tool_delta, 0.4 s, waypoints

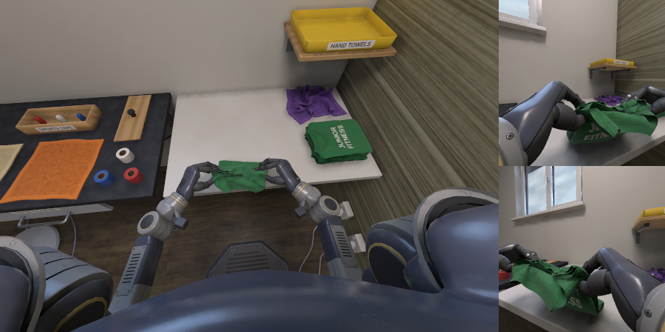R 37 547 296, -82 47 31, -8 -65 76, 3, tips 15 34 126, 22 52 126, 6 52 126, -12 48 121, -27 49 110. L -107 535 280, 74 47 47, 8 64 -77, 3, tips 15 -35 125, 21 -54 126, 9 -54 126, -11 -43 120, -28 -49 109. Base. Head -6 60. Camera 1465, 0 87 50, 100 0 0

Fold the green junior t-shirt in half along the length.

R505523496514500517497t507551471i496470484m500486492r501498498l500500500 L507475495487500483497t507452472i497528486m496515492r500501500l500500500 B500500500
